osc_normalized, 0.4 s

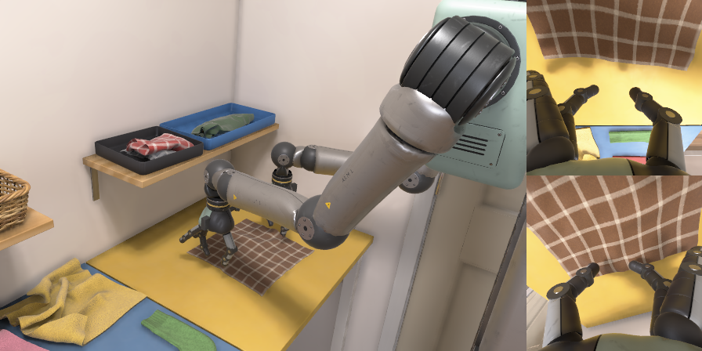R 535 -193 859, 1 -1 -100, 93 -36 1, 43, tips 0 -32 145, 23 101 131, 0 30 147, -23 100 131. L 572 61 869, 1 0 -100, -100 9 -1, 45, tips 0 32 145, 23 -100 132, 0 -31 147, -23 -103 129. Base. Camera -24 854 1549, 47 -79 -41, -84 -54 8

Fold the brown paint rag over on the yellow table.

[0.099, -0.187, -0.047, 0.019, 0.036, 0.316, 0.31, 0.000, 0.000, 0.000, 0.000, 0.000, 0.000, 0.000, 0.000, 0.000, 0.000, 0.000, 0.000, 0.005, -0.217, -0.101, 0.000, 0.025, -0.039, 0.29, 0.000, 0.000, 0.000, 0.000, 0.000, 0.000, 0.000, 0.000, 0.000, 0.000, 0.000, 0.000, 0.000, 0.000, 0.000]
